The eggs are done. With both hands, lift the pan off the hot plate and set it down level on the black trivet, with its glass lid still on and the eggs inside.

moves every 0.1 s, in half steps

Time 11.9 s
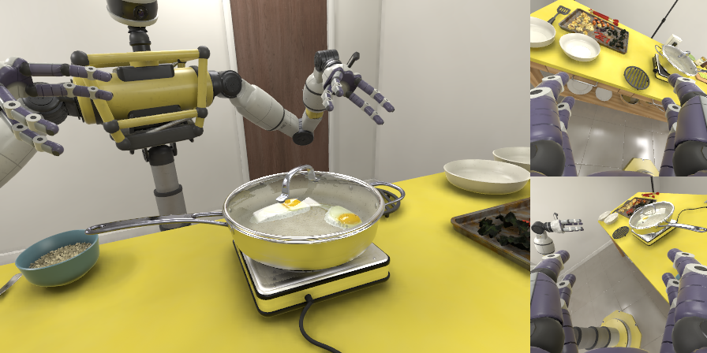C519 R384514431592539504487541410202t529383735i529616735m471616735r471384735e245581425 L577539516518549415414466463202t529617735i529383734m471383734r471617734e542588661

Rt500501500i500499500m500499500r500501500 Lt500499500i500501500m500501500r500499500
R504500498499500502500t500512500i500488500m500488500r500512500 L498500496499498504500t500488500i500512500m500512500r500488500
R508500493498502503500 L497498488501496511500i500512500m500512500r500488500
R514502488494502508500t500510500i500489500m500489500r500511500 L495496473501494521500t500489500i500511500m500511500r500489500
R522502482489502511500t500506499i500490499m500490499r500510499 L491492460501490534500t500494500i500511500m500511500r500489500
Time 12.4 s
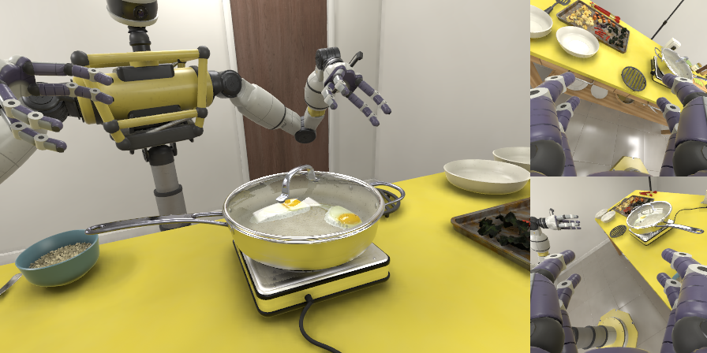C519 R386514429590543502484537408181t529396735i529603735m471603735r471397735e245577422 L576538512515552416420456459181t529604735i529397735m471397735r471603735e546585660

R531502476486504515500t500505500i500489500m500489500r500511500 L487492449503486545500t500495500i500511500m500511500r500489500
R535502472485504516500t500506500i500489500m500489500r500511500 L487492442503482551500t500495500i500511500m500511500r500489500
R535502469484504518500t500507500i500489500m500489500r500512500 L487490436502480552500t500493500i500511500m500511500r500489500
R534500466484502518500t500508500i500489500m500489500r500511500e548442451 L486488433503480551500t500492500i500511500m500511500r500489500
R534500466486502517500t500508500i500489500m500489500r500511500 L487488436503480548500t500492500i500511500m500511500r500489500e540446458
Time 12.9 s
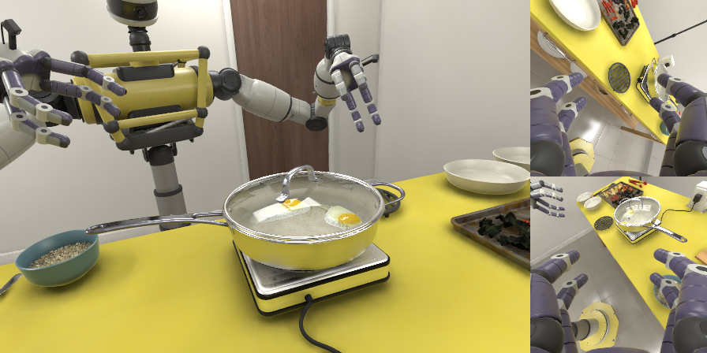C519 R396516421581558493477520405153t529407735i529585735m471585735r471415735e253560409 L572537495504561421459429443153t529593735i529414735m471414735r471586735e560567650

R533502470488502516500t500509500i500489500m500489500r500511500 L490490441503480545500t500492500i500511500m500511500r500489500e533450465
R530502475486500515500t500509500i500488500m500488500r500512500 L489490446501482541500t500491500i500512500m500512500r500488500e527444478
R528502474486500515500t500509500i500489500m500489500r500512500 L491492447500482538500t500491500i500512500m500512500r500488500e524450476
R527502475489500514500t500509500i500488500m500488500r500512500 L494492449503482535500t500491500i500512500m500512500r500488500e518482458
R529502472489500514500t500510500i500488500m500488500r500512500 L493492447503482538500t500491500i500512500m500512500r500488500
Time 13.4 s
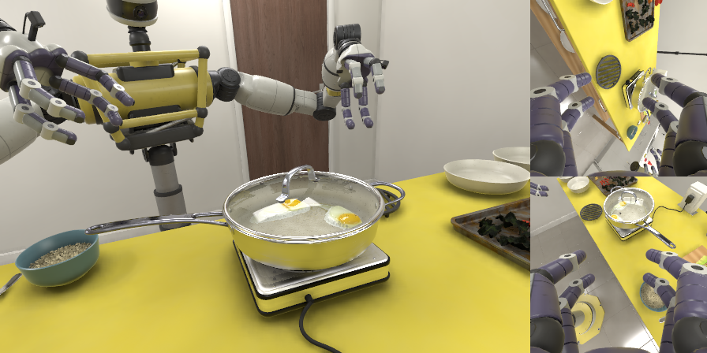C519 R403517413572568486476505403121t529422735i529568735m471568735r471433735e267549400 L570535481495566425500425434122t529579735i529432735m471432735r471568735e569552639

R533504470489500517500t500510500i500488500m500488500r500512500 L492494438505478542500t500490500i500512500m500512500r500488500
R536506467487498520500t500510500i500488500m500488500r500512500 L492494433508474545500t500490500i500512500m500512500r500488500
R537504466487496520500t500510500i500488500m500488500r500512500e544438479 L493492428510472543500t500490500i500512500m500512500r500488500
R537504463487496520500t500511500i500488500m500488500r500512500e525424481 L491492427511470544500t500489500i500512500m500512500r500488500
R535504462487496520500t500512500i500488500m500488500r500512500e522424484 L493494431512468540500t500488500i500512500m500512500r500488500
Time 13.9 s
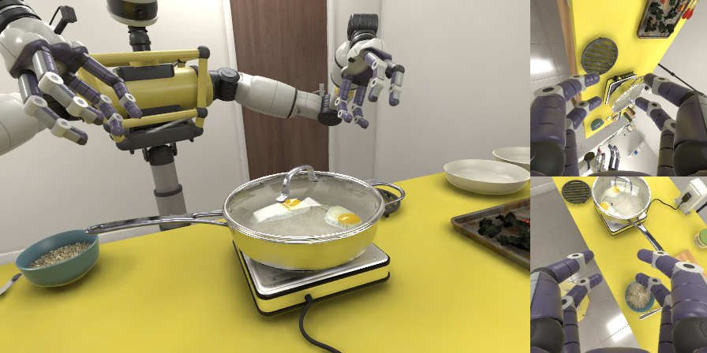C519 R413519403557580480480490402087t529438735i529550735m471550735r471450735e281533394 L567533462484570430548443433087t529563735i529450735m471450735r471550735e572554612

R536506464487496520500t500512500i500488500m500488500r500512500e525428487 L496494431513468538500t500488500i500512500m500512500r500488500
R536506464488494519500t500512500i500489500m500489500r500506500e527428491 L495494428513468538500t500488500i500511500m500511500r500489500
R537508463488492519500t500512500i500494500m500494500r500506500e531432493 L495496428515466540500t500487500i500506500m500506500r500494500
R537508463490492520500t500512500i500496500m500496500r500504500e531432493 L495494428514464537500t500487500i500504500m500504500r500496500
R534510463490492520500t500501499i500497499m500497499r500503499e532438497 L496496431515466532500t500498499i500503499m500503499r500497499e492496458
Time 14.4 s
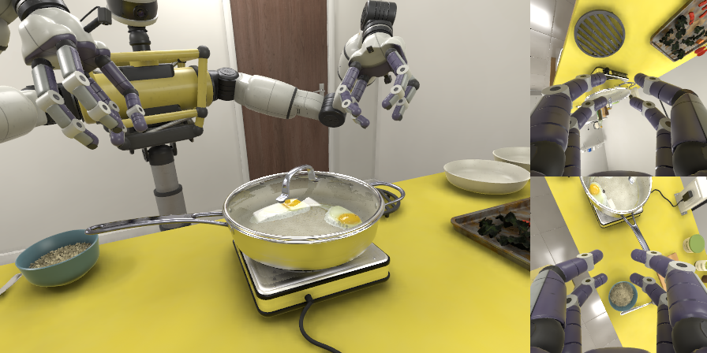C519 R422522393540588476491477403056t529457735i529538735m471538735r471461735e290514391 L566532443478573435582478447056t529543735i529462735m471462735r471538735e570550587

R535508462490492520500t500506498i500488497m500488497r500513497e541450499 L497498429515464532500t500494498i500512497m500512497r500488497e484484419
R535510462490492520500t500501500i500499500m500499500r500501500e543450500 L500496429518464532500t500499500i500501500m500501500r500499500
R534512463491490518500t500509499i500492498m500492498r500508498e538440504 L498500428517464531500t500491499i500507498m500507498r500493498
R534512466491490518500t500499501i500506501m500506501r500494501e533440506 L499500430516462528500t500501501i500494502m500494502r500506502
R536512464490490520500t500502501i500505501m500505501e542446508 L499500430516460528500t500498500
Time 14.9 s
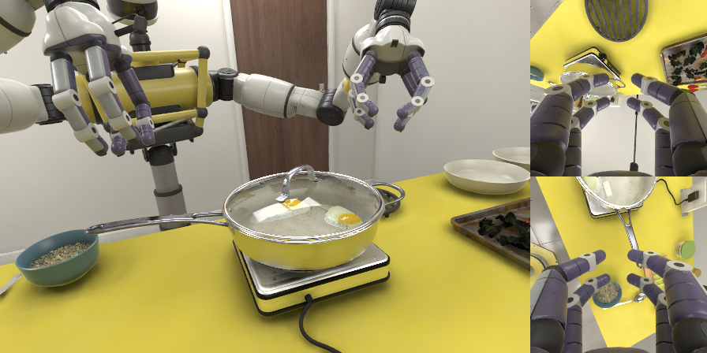C519 R430526383524593472505470405047t529461734i529533733m471533733r471467733e303498392 L565532425474576441596515477047t529539734i529466734m471466734r471534734e564544564

R534516460490488520500e549456508 L501502427516460528500t500500501
R534520460490488520500e545458510 L500506429517460526500
R531518463491488518500t500501500r500499501e546454513 L497508432517460524500i500499500m500499500r500501500
R530520465491488518500e547470511 L499508433514460521500
R527522468492488517500e547490509 L501512437514462518500
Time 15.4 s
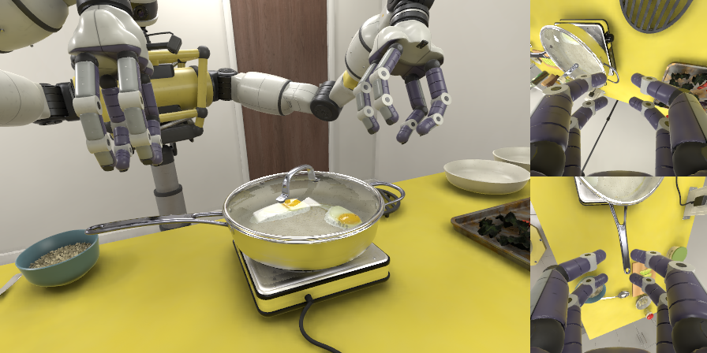C519 R438531372508595469523468408050t529462735i529537734m471537734r471462735e317486395 L565534406473579445589542516050t529538735i529462735m471462735r471538735e556535545

R522524472493488515500e538500507 L499514446512464517500
R516524477493490512500e533498506 L497518452510468513500
R511522483495492509500 L498518463508474509500
R509520489495492506500 L497516472505478507500
R503516492495494503500 L500514484502484504500
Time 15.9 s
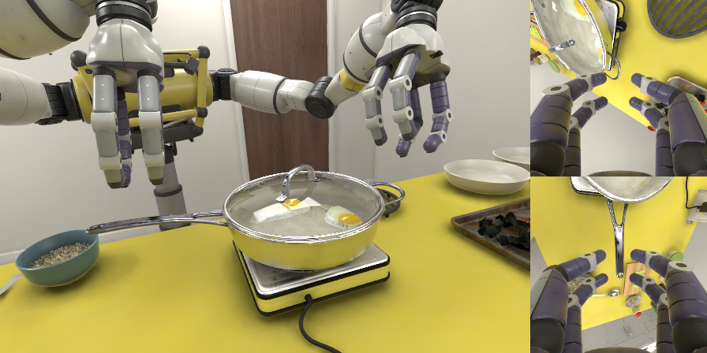C519 R441537367500594466534468411050t529462735i529537734m471537734r471462735e326486397 L564539395476582447576550542050t529538735i529462735m471462735r471538735e550531535

R504510498 L499510492500490503500
R502502501
R500500500500500500500
R500500500
hold
hold
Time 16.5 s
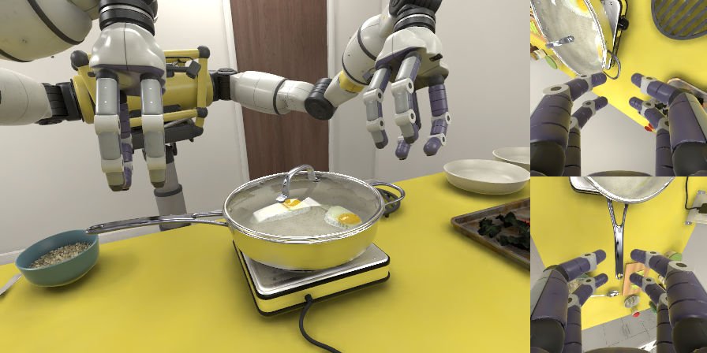C519 R441538367500594465535468412050t529462735i529537734m471537734r471462735e327487397 L564540395477581447574550544050t529538735i529462735m471462735r471538735e550532535

R500508497t500503500i500498500m500498500r500503500 L498508496t500497500i500503500m500503500r500497500
R501518493t500503499i500497499m500497499r500504499 L497516490t500488500i500513500m500513500r500487500
R500530487t500508498i500489497m500489497r500512497 L495526483t500488500
R501536486t500503499i500497499m500497499r500504499 L493530479t500498499i500503499m500503499r500497499
R500538487t500507498i500490497m500490497r500510497 L490532480t500493497i500511496m500511496r500489496
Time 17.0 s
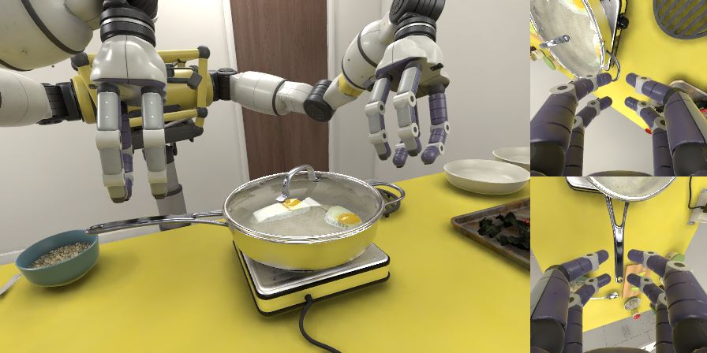C519 R441543364500594466535468412037t529468733i529530733m471530733r471470733e326490396 L563545391476581447575550544028t529527735i529473735m471473735r471527735e548534533

R500538487t500500501i500500501m500500501r500500501 L490532480t500496499i500505498m500505498r500495498
R498536486t500505499i500493499m500493499r500508498 L490532480498500499500t500489498i500514497m500514497r500486497
R498536486t500497502i500505503m500505503r500494503e492512497 L490532480t500488496i500517494m500517494r500483494
R500534487t500497501 L492530481t500487495i500518493m500518493r500482493
R500530490r500493502 L491526483t500506503i500491504m500491504r500509504
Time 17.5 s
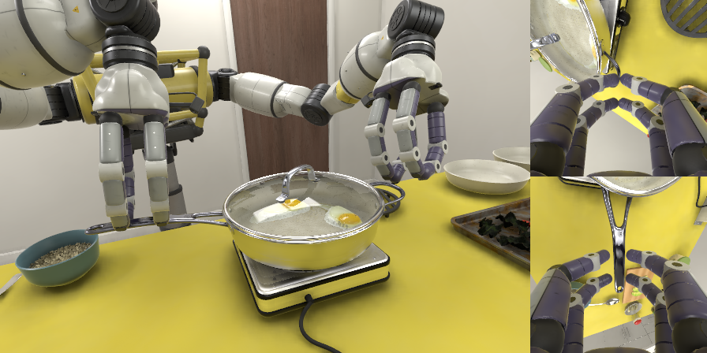C519 R441553361500594466535468412036t529469734i529530734m471530734r471470734e325495395 L560554386476581447575550543000t529514730i529491728m471489729r471511729e546537531

R500526490 L494522485
R499520492 L496520489i500486506
R499514494 L498512493
R500508497t500503500i500497500m500497500r500503500 L498506496i500499500m500499500r500501500
R500504500t500504499i500494498m500494498r500506498 L497500498t500496499i500506498m500506498r500494498
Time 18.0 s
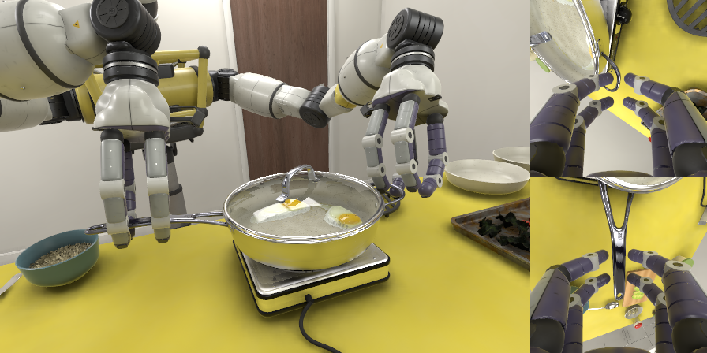C519 R441558359500594466535468412039t529468734i529532735m471532735r471468734e325497394 L559558383476581447575550543021t529524735i529477735m471477735r471523735e544538530

Rt500503500i500497500m500497500r500503500 L495498496t500497500i500503500m500503500r500497500
Rt500505499i500492498m500492498r500507498 Lt500495499i500507498m500507498r500493498
Rt500499501i500501501m500501501r500498501 Lt500501501i500498501m500498501r500502501
Rt500503499i500495499m500495499r500505499 Lt500496498i500506498m500505498r500495498
Rt500503501i500498501m500498501r500502501 Lt500497500i500502501m500502501r500498501
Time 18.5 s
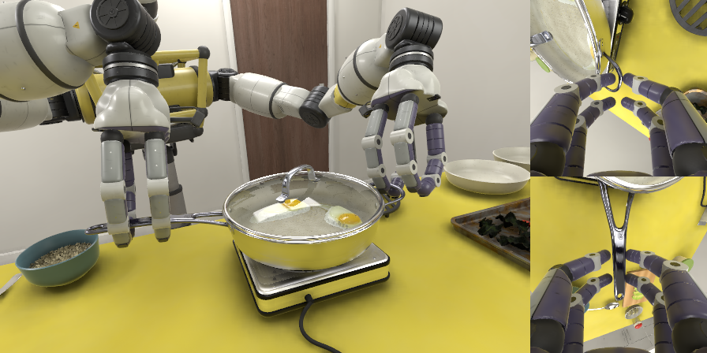C519 R441558359500594465535468412029t529472734i529526734m471526734r471473734e325498394 L558558383477581447575550543013t529520734i529481734m471481733r471518733e544538529

Rr500503501
Rt500503501i500497501m500497501r500502501 Li500502502m500501502r500499502
Rt500505500i500496500m500496500r500504500 Lt500497501i500503501m500503501r500497501
Rt500505500i500495500m500495500r500505500 Li500505500m500504500r500496500
Rt500505500i500495500m500495500r500505500 Lt500496501i500506500m500505500r500494500
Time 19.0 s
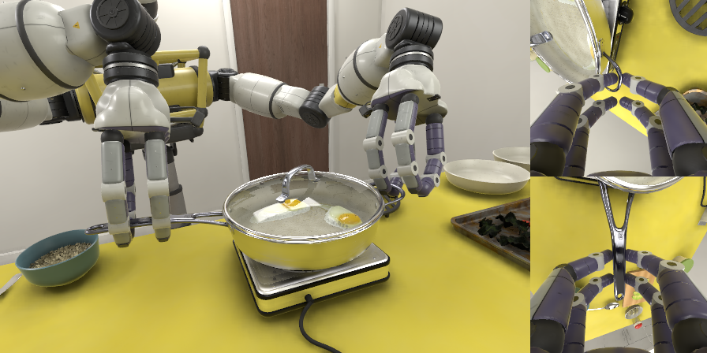C519 R441558359500594465535468412016t529479735i529520734m471520734r471478734e325498394 L558558383477581446575550543003t529515735i529486735m471486735r471514735e544538529

Rt500505500i500495500m500495500r500504500 Lt500498499i500503499m500503499r500497499
Rt500505500i500495500m500495500r500505500 Lt500493496i500511495m500510495r500490495
Rt500505500i500495500m500495500r500505500 Lt500487493i500519490m500519491r500482491
Rt500505500i500499500m500500499r500505500 Lt500484492i500523488m500522489r500478489
Rt500505500m500501500r500505500
